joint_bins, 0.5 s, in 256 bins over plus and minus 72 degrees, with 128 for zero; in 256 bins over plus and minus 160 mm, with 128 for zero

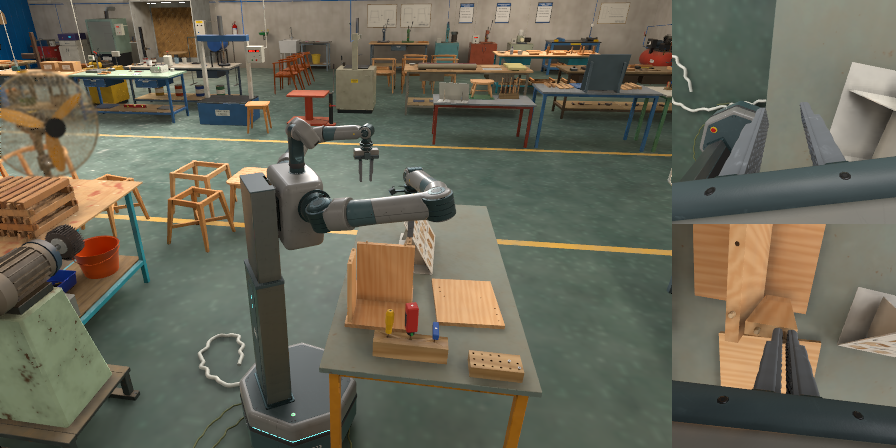R joints 109 45 -100 126 -77 85 109, 481 -194 322, 0 0 -100, 51 86 0, 6. L joints 107 64 -96 104 -81 97 115, 557 419 346, 0 0 -100, 96 -26 0, 42. Torso joints 745. Base. Camera -446 -1708 1220, 33 84 -44, 93 -37 -1

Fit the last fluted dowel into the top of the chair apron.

126 128 127 128 126 127 128 0 128 128 128 128 128 128 128 83 128 128 128 128
